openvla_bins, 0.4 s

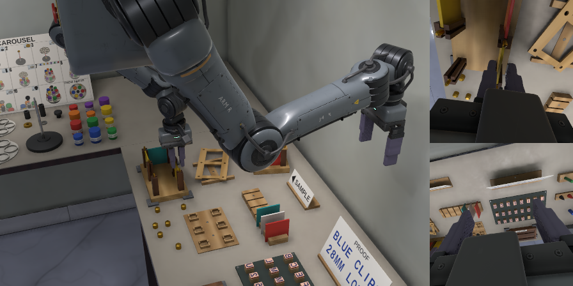R 370 10 1201, 3 84 54, 29 51 -81, 94. L -118 60 1654, 3 84 54, 96 -17 22, 18. Base. Camera 1035, -3 -84 -54

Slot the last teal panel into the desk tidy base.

128 128 128 128 128 128 255 160 121 96 130 169 154 48 128 128 128
